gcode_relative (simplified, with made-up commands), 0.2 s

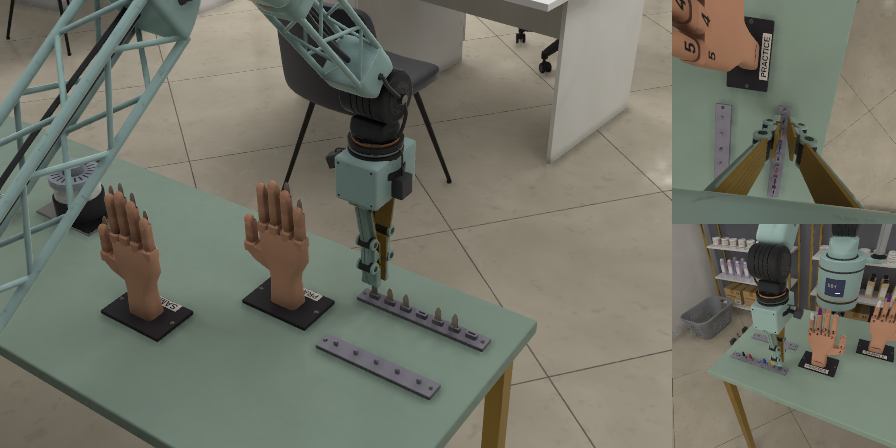R 891 -26 909, -1 0 -100, 100 0 -1, 13. Camera -165 -738 1869, 66 50 -56, 58 -81 -3

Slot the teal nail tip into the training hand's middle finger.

G91 G1 X-0.2 Y0.3 Z-11.0
